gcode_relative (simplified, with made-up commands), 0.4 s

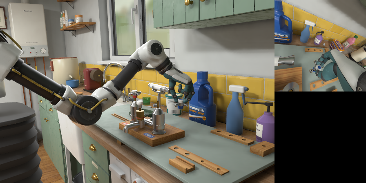R 613 -355 219, 12 11 -99, 74 -67 2, 15, tips 15 31 124, 24 61 126, 6 62 125, -10 43 57, -22 41 51. Base. Camera -80 -934 416, 63 76 -18, 77 -64 -4

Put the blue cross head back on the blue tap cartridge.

G91 G1 X-30.3 Y59.0 Z23.7 A3.1 B-1.9 C-8.1 S0.0
